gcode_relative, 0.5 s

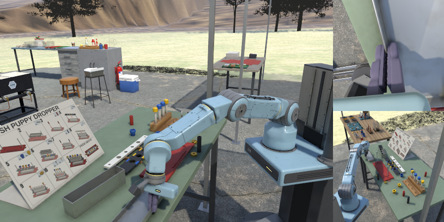R 729 334 28, 15 20 -97, 81 -59 0, 2. Camera 798 1012 596, -17 -93 -33, -98 19 -2

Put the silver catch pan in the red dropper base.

G91 G1 X-53.1 Y-15.5 Z29.0 A0.0 B0.0 C0.0 S0.1
